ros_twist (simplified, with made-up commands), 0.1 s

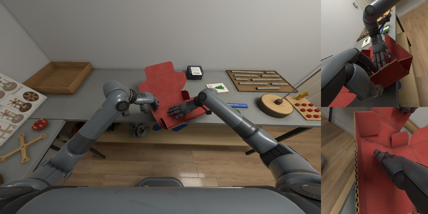R 516 -157 774, -3 -1 -100, 14 99 -2, 28, tips 59 103 74, 33 142 97, 6 153 102, -22 144 97. L 469 49 911, 7 -14 -99, -45 88 -16, 26, tips 17 -25 123, 25 -66 125, 6 -67 124, -14 -65 121. Base. Head 0 52. Camera 122 -2 1370, 62 0 -78, 0 -100 0

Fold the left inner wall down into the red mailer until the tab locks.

right_twist: {linear: {x: 0.009, y: 0.010, z: 0.092}, angular: {x: 0.00, y: 0.00, z: 0.00}}
right_gripper: {position: 0.012}
right_thumb: {thumb_x: 0.000, thumb_y: 0.000, thumb_z: 0.000}
right_index: {index_x: 0.000, index_y: 0.000, index_z: 0.000}
right_middle: {middle_x: 0.000, middle_y: 0.000, middle_z: 0.000}
right_ring: {ring_x: 0.000, ring_y: 0.000, ring_z: 0.000}
left_twist: {linear: {x: 0.000, y: 0.000, z: 0.000}, angular: {x: 0.00, y: 0.00, z: 0.00}}
left_gripper: {position: 0.018}
left_thumb: {thumb_x: 0.000, thumb_y: -0.010, thumb_z: 0.000}
left_index: {index_x: -0.001, index_y: 0.016, index_z: 0.001}
left_middle: {middle_x: 0.000, middle_y: 0.017, middle_z: 0.000}
left_ring: {ring_x: 0.001, ring_y: 0.015, ring_z: 0.000}
cmd_vel: {linear: {x: 0.000, y: 0.000}, angular: {z: 0.01}}
head: {pan: 0.00, tilt: 0.00}
